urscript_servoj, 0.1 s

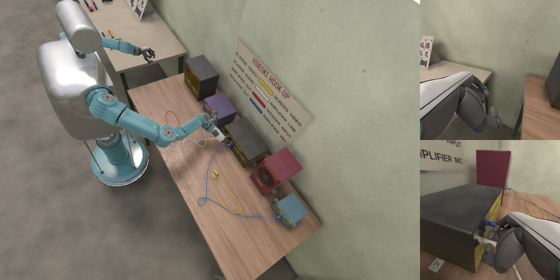R joints 63 45 -72 65 18 -67 143, 646 -482 43, 58 -2 -81, -4 -100 0, 2, tips 16 34 106, 19 57 109, 7 45 63. L joints 20 59 -33 128 11 -65 115, 501 275 116, 45 -45 -77, -71 -71 0, 15, tips 17 -26 107, 17 -68 108, 6 -43 74. Torso joints 291. Base. Camera 80 -941 1196, 35 37 -86, 85 -51 13
servoj([1.0952, 0.7804, -1.2518, 1.1331, 0.3123, -1.1647, 2.4950]) # right
rq_move(250) # right
set_thumb([0.016, 0.034, 0.106]) # right
set_index([0.019, 0.057, 0.109]) # right
set_middle([0.007, 0.045, 0.063]) # right
servoj([0.3420, 1.0222, -0.5688, 2.2284, 0.1857, -1.1372, 2.0096]) # left
rq_move(216) # left
set_thumb([0.017, -0.026, 0.107]) # left
set_index([0.017, -0.068, 0.108]) # left
set_middle([0.006, -0.043, 0.074]) # left
set_torso([0.291])
set_base([0.000, 0.000, 0.0000])

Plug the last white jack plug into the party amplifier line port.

servoj([1.0962, 0.7807, -1.2505, 1.1349, 0.3162, -1.1653, 2.4899]) # right
rq_move(240) # right
set_thumb([0.016, 0.032, 0.106]) # right
set_index([0.018, 0.060, 0.109]) # right
set_middle([0.007, -0.044, 0.074]) # left
